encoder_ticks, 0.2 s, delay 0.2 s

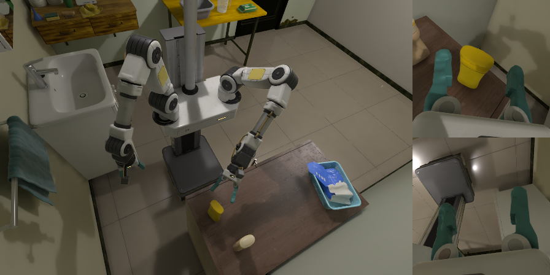R joints 56 6 10 130 -1 44 -46, 269 -400 958, 0 0 -100, 0 -100 0, 72. L joints 26 52 57 111 145 15 -20, 519 -110 980, 51 -76 -41, -83 -56 0, 72. Torso joints 639. Camera 696 -326 1741, -48 30 -83, 43 90 7
2688,2115,2158,3533,2032,2546,1529,72,2345,2643,2702,3315,3702,2221,1820,72,639

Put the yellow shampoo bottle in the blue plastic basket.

2688,2116,2158,3533,2032,2546,1529,72,2303,2674,2670,3279,3701,2230,1812,72,639
